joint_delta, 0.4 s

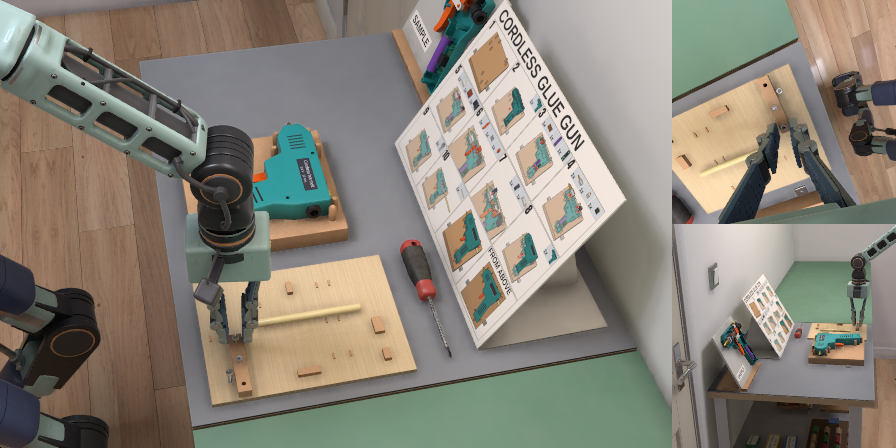R joints 69 34 43 107 -30 51 -92, 411 -273 872, 0 0 -100, -99 16 0, 17. Torso joints 293. Base. Camera 338 -1027 1880, 17 66 -73, 97 -23 3

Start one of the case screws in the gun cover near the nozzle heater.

R495505494502494493506490 B500500500
